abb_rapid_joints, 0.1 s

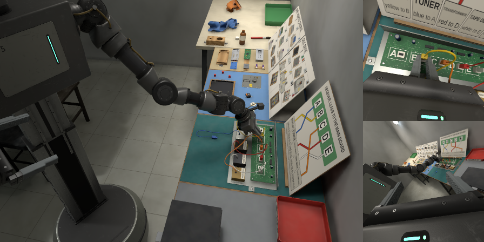R joints 58 45 -27 116 -64 30 -81, 464 -131 1359, -6 96 -26, 92 -5 -39, 110. L joints 36 13 60 45 7 -40 -39, 593 663 854, 52 33 -79, 53 -85 0, 14. Torso joints 922. Base. Camera 989 -196 1779, -53 51 -68, 72 70 -5
T_ROB_R: MoveAbsJ [57.7,45.2,-26.8,116.0,-64.2,30.4,-81.1], vmax, fine, tool0;
T_ROB_R: g_MoveTo 110.0;
T_ROB_L: MoveAbsJ [36.1,13.0,59.7,44.8,6.9,-40.5,-39.0], vmax, fine, tool0;
T_ROB_L: g_MoveTo 13.8;
Set_torso [922.3];
Set_base [0.0,0.0,0.0];

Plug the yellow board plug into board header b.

T_ROB_R: MoveAbsJ [57.8,45.2,-26.9,116.0,-64.3,30.4,-81.1], vmax, fine, tool0;
T_ROB_L: MoveAbsJ [36.0,13.3,59.9,43.5,6.5,-39.5,-38.9], vmax, fine, tool0;
T_ROB_L: g_MoveTo 0.0;
